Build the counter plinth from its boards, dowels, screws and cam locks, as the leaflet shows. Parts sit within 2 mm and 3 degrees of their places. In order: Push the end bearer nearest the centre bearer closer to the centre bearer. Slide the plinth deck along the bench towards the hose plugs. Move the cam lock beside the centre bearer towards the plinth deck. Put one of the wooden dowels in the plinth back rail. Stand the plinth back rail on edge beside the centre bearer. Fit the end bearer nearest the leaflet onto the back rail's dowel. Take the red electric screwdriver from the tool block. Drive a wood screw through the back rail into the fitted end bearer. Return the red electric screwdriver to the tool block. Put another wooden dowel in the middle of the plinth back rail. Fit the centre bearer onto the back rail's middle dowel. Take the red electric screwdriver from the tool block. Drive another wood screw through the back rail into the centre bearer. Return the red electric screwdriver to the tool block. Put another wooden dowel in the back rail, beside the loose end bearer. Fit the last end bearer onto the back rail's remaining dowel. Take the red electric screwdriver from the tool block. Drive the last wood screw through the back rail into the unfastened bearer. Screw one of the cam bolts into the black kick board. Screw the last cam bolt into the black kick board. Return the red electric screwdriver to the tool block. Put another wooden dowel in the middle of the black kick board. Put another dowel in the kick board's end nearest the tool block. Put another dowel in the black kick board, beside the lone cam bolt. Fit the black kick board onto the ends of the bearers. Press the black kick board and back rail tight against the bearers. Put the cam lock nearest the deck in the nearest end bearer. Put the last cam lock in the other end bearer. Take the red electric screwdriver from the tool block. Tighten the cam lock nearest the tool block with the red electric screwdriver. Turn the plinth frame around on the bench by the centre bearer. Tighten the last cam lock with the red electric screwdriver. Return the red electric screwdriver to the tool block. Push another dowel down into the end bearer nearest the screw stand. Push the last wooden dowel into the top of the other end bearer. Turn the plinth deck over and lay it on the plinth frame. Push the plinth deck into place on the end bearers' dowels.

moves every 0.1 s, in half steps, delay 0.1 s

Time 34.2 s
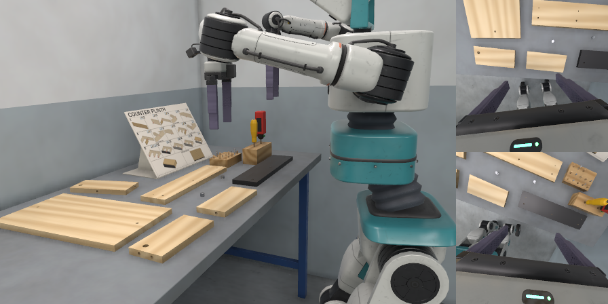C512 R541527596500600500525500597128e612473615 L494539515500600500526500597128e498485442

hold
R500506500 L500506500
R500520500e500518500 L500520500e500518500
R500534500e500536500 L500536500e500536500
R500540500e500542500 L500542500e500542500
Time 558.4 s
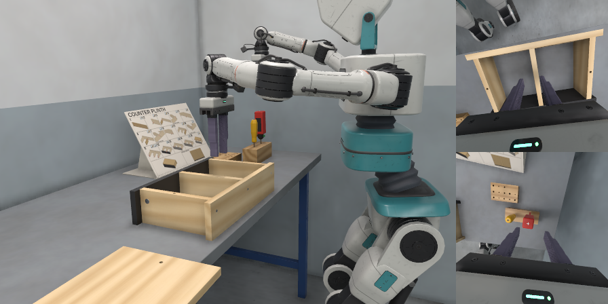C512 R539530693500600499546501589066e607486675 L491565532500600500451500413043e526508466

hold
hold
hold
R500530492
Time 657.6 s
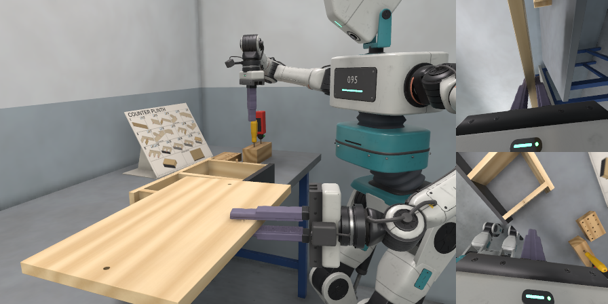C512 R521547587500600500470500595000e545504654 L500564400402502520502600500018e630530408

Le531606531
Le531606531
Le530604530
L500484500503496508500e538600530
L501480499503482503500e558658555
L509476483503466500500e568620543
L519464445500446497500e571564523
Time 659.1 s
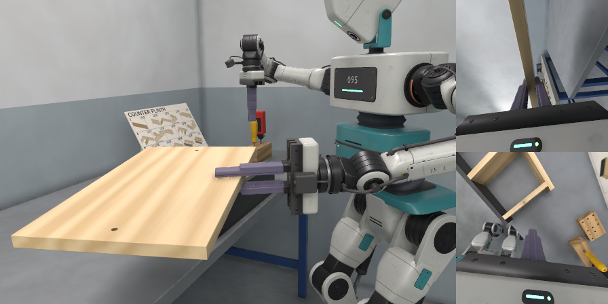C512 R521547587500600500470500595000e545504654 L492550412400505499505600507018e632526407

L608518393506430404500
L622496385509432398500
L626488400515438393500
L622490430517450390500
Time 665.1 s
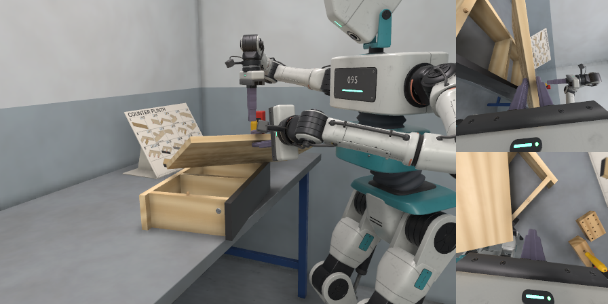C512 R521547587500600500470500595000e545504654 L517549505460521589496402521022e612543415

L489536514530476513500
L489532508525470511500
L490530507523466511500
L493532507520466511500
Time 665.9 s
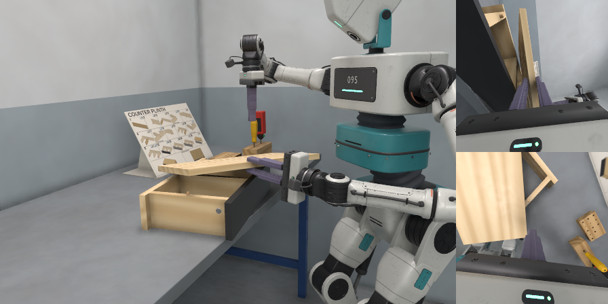C512 R521547587500600500470500595000e545504654 L513568508425492566507400495022e633574434

hold
hold
L504494501504500504500
L508498500
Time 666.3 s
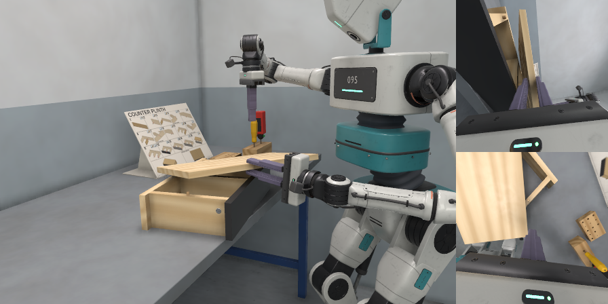C512 R521547587500600500470500595000e545504654 L513568508425492566506400495021e633574433

L510502499504500501500
L510500496503500500500
L510502496
L510502499504502501500
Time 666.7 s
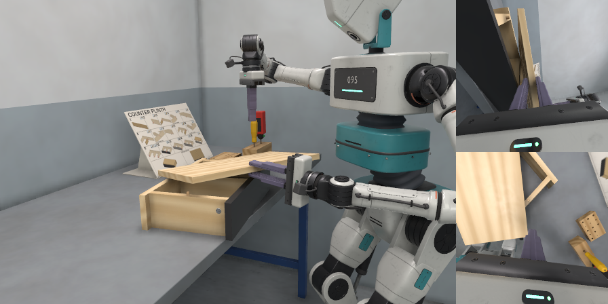C512 R521547587500600500470500595000e545504654 L515569507424494565505400496021e635573433

L510502499503502500500
L511500497
L510502496504502501500
L510504496503502500500
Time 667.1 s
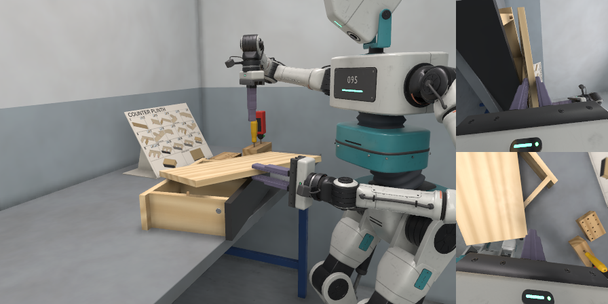C512 R521547587500600500470500595000e545504654 L517571506425495566503400497020e637572432

L508506497
L507504499
L504504499504500501500
L503504500504500499500
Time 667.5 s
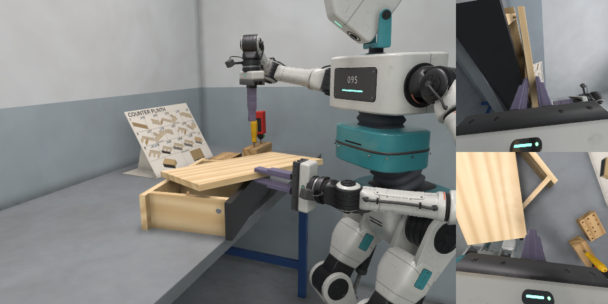C512 R521547587500600500470500595000e545504654 L519574505425497566503400498019e639572432

L503506500
L504506499
L504506499
L503504500503502500500
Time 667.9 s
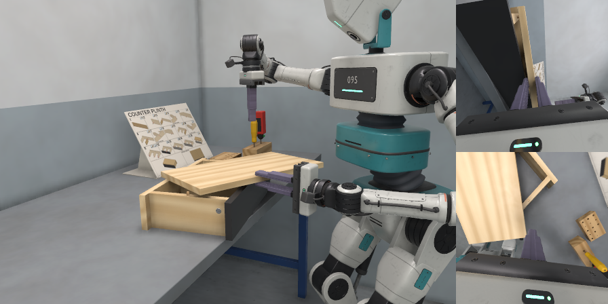C512 R521547587500600500470500595000e545504654 L519576505425498566501400498018e640573433

L504504501
L504508501496500499528
L503504500
hold
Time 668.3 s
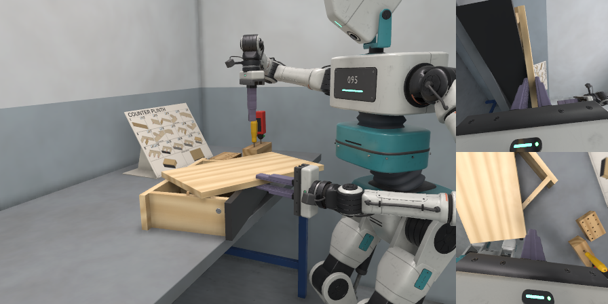C512 R521547587500600500470500595000e545504654 L520578505424500566500400500018e640572432

hold
hold
hold
hold
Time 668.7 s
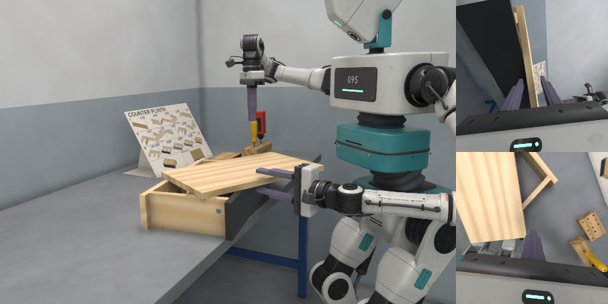C512 R521547587500600500470500595000e545504654 L520578505425500566501400500046e640572432

hold
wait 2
L504502507501512499500
L508502514500522497500e475488486
L508502514499526499500e469486486
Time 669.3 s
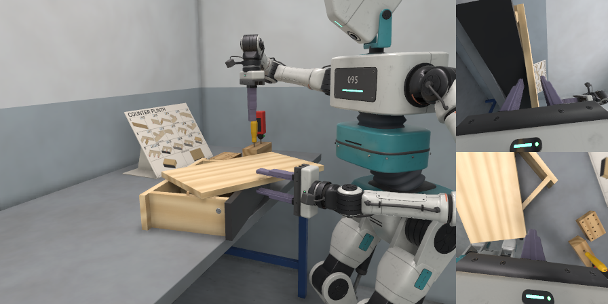C512 R521547587500600500470500595000e545504654 L520578505427500568500400500046e639572432

L508502514500526500500e468492493
L508500514500526500500
L507500516500526500500
L504500516500520500500
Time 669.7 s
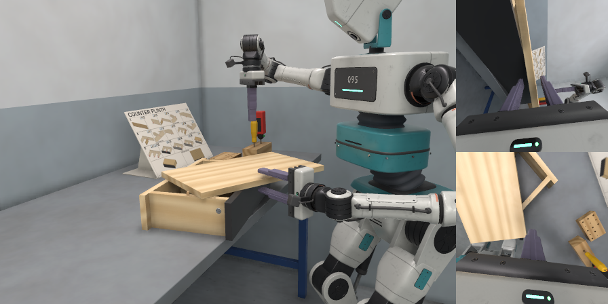C512 R521547587500600500470500595000e545504654 L522578509442500581500400500046e632570430

L501502516500512500500
L497502514
L493500513
L493500513
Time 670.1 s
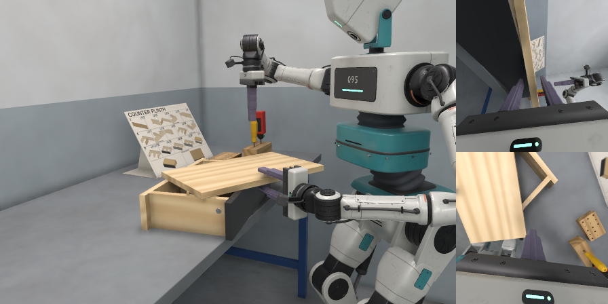C512 R521547587500600500470500595000e545504654 L522579512451500587500400500046e627571431

L494500511
L496500507
hold
hold
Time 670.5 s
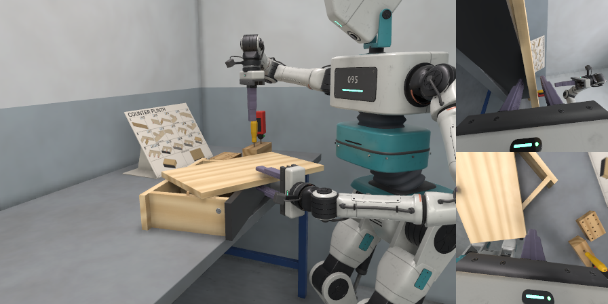C512 R521547587500600500470500595000e545504654 L521579514450500587500400500046e625571432

L500500500500500500460
L500500500500500500460
L500500500500500500460
L500500500500500500460
L500500500500500500479
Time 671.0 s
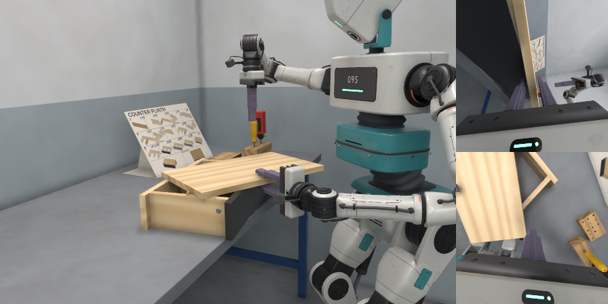C512 R521547587500600500470500595000e545504654 L521579514450500587500400500021e625571432

hold
hold
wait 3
L500494500
L500488500
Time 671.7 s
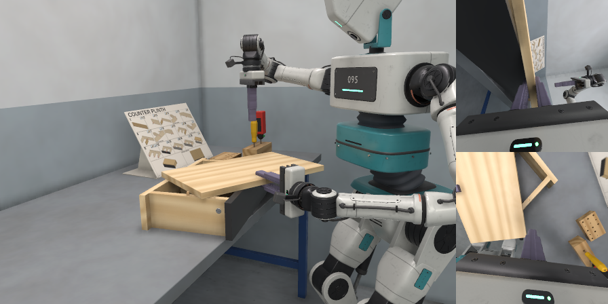C512 R521547587500600500470500595000e545504654 L521578514450500587500400500018e625571432

L500480500
L500472500
L500462500507500504500
L500456500514500509500
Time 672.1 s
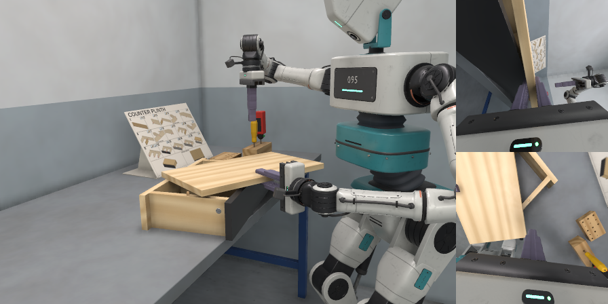C512 R521547587500600500470500595000e545504654 L521577514450503587498400503018e624569429

L501450504518498510500
L501454510520494511500
L500468508516488510500
L500480506513484510500
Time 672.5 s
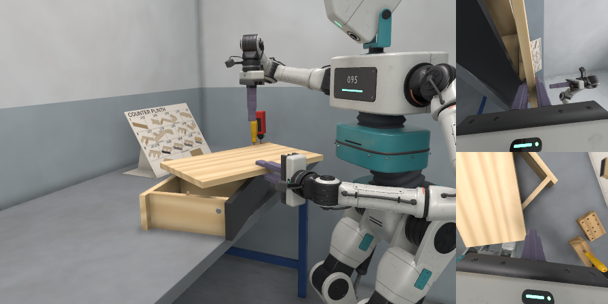C512 R521547587500600500470500595000e545504654 L521570515448498585501400498018e626569429

L499488504510482507500
L500486506510484507500
L501486507511486509500
L501486510510486510500
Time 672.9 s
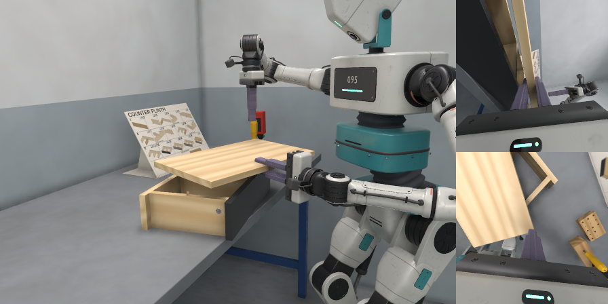C512 R521547587500600500470500595000e545504654 L520569515435495576503400496018e632571431

L500486508508484509500
L500486508508484509500
L501486510508486509500
L503484511507484510500
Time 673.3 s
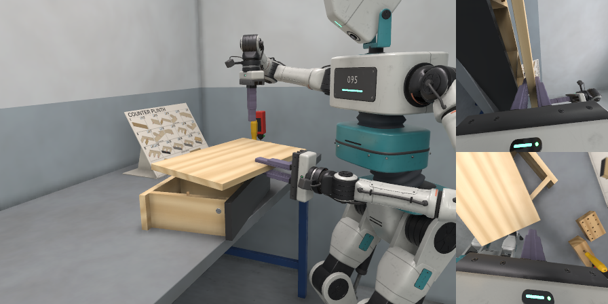C512 R521547587500600500470500595000e545504654 L520569515424493565505400495018e636574434

L501484510507484510500
L500482511507484510500
L500480514506486511500
L501478513506486511500
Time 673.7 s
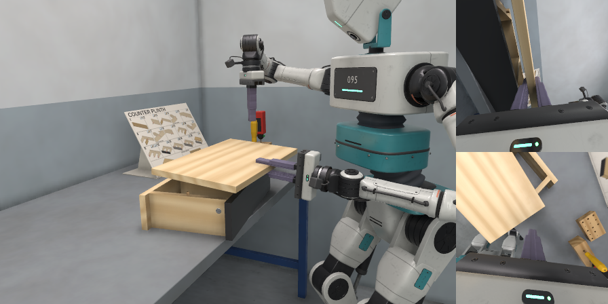C512 R521547587500600500470500595000e545504654 L520569515415493552506400495018e639576437

L501476513506484511500e486508511
L500474511506484511500e482510513
Le507526535
L500466511508502514500e515524535
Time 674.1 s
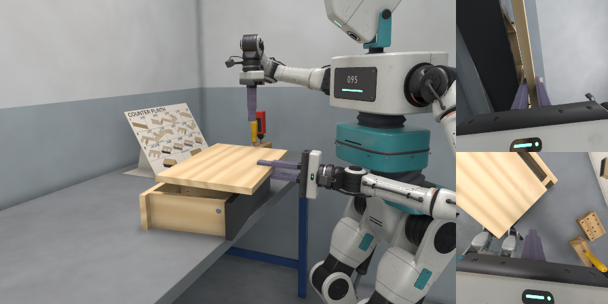C512 R521547587500600500470500595000e545504654 L520571515407494537506400498018e636577437

Le514518528
L499482504503496511500e513518527
L500482506e511514523
Le513516524
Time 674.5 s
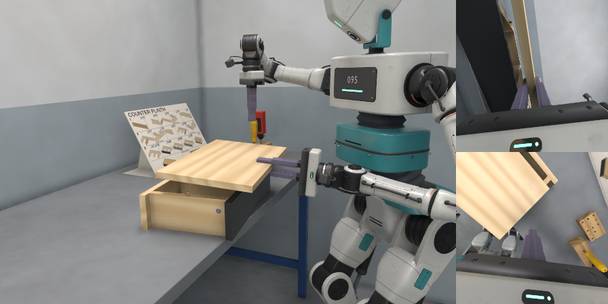C512 R521547587500600500470500595000e545504654 L520570516407493537507400498018e636577438

Le513516524
hold
hold
L497490508
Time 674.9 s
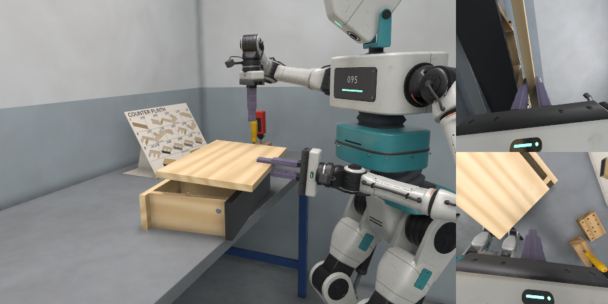C512 R521547587500600500470500595000e545504654 L520569516408492538507400497018e636578439

L496500513504498513500
L497508514504496510500
L499506510
L499498507e496504504
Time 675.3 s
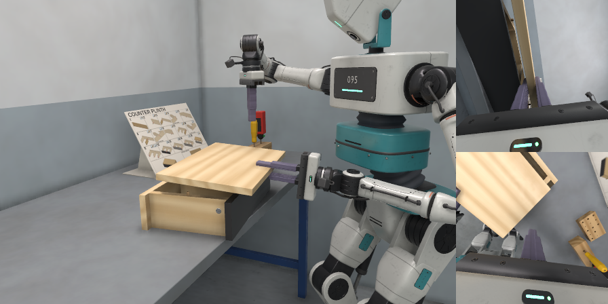C512 R521547587500600500470500595000e545504654 L519573518407492536508400498018e638581443

L499492504e493500499
L499492501e504506510
L499496501e511510517
L500496503503498508500e508510517
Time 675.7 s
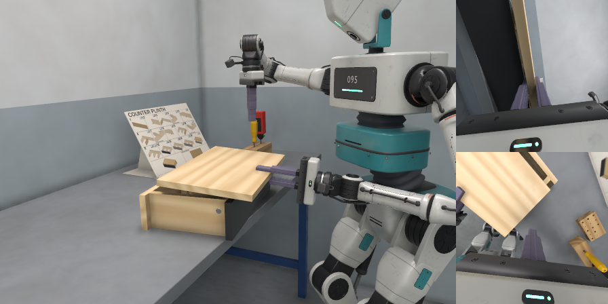C512 R521547587500600500470500595000e545504654 L519576518407491537508400497018e638581444

L499496501e507508516
L499494501e506508514
L499498501500498500528
L500498503499498499500
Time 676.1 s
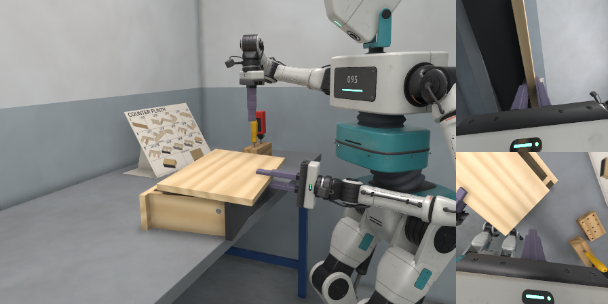C512 R521547587500600500470500595000e545504654 L519578518407491537508400497018e640582446

hold
hold
L500502500
hold
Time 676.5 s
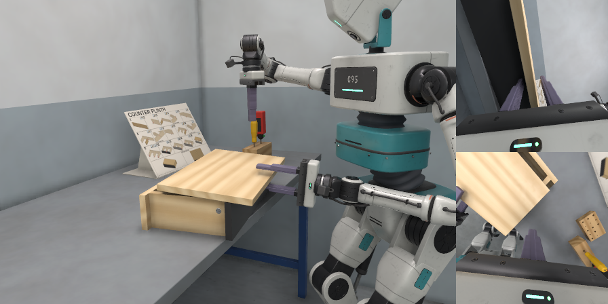C512 R521547587500600500470500595000e545504654 L519578519407492536508400498046e640582447

hold
hold
hold
hold
L521500493
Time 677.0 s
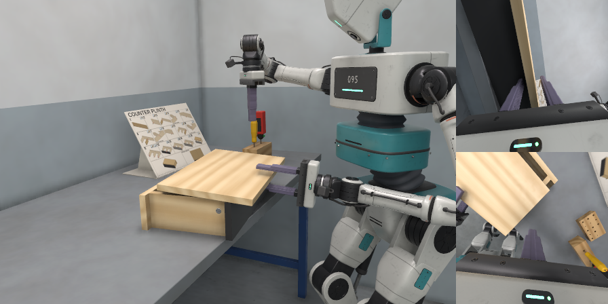C512 R521547587500600500470500595000e545504654 L519578519407492536508400498046e641583447

L542500486
L552500482
L552500482
L551498483
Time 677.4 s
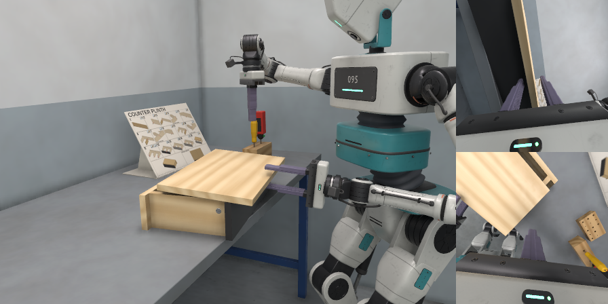C512 R521547587500600500470500595000e545504654 L527578516407492536508400498046e648580444

L547498485
L527500490
L508500497
hold
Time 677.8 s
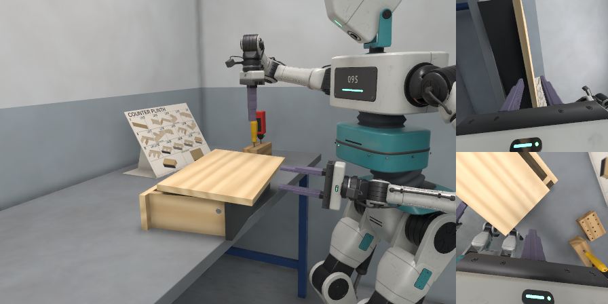C512 R521547587500600500470500595000e545504654 L536578513407492536508400498046e655575439

hold
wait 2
L499500501
hold
hold
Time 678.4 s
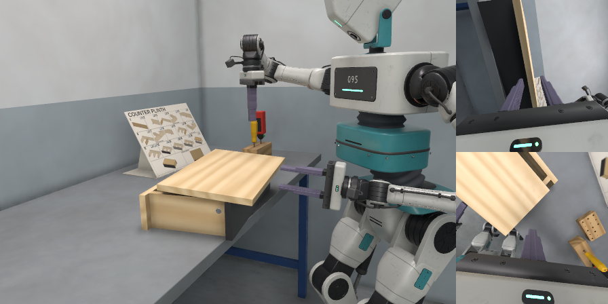C512 R521547587500600500470500595000e545504654 L536578513407492536508400498046e655575439

hold
R524500470503512500500 L496486499489498511460
R548500441508522500500 L493472496477494523460
R557504430511526500500 L493470493474492525460
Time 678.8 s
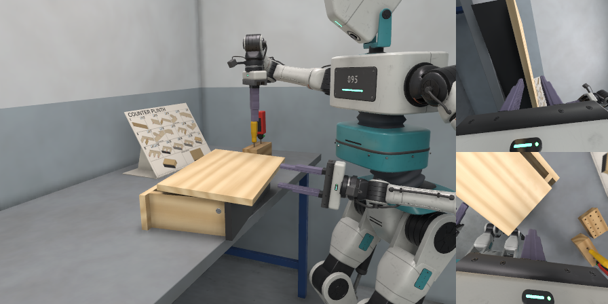C512 R525547583500600502475498597000e544503653 L536576513407488535514401504046e654575439

R557514432510528499500 L494470494473494524500
R553530439508530500500e461480438 L493468496473494524460
R548546444507530499500e466486438 L493468496474494525500
R541560451507528499500 L494470497474494525500
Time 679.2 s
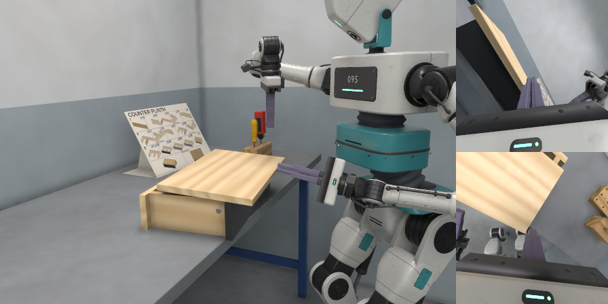C512 R537551569501599510496490599000e534498638 L534569512408478534531408525001e652576439

R537570458507528499500 L494470497473492527500
R536572462508526500500 L496468499473492527500
R534572461508526500500 L497468497474494525500
R536572459506526500500 L499470499474492525500
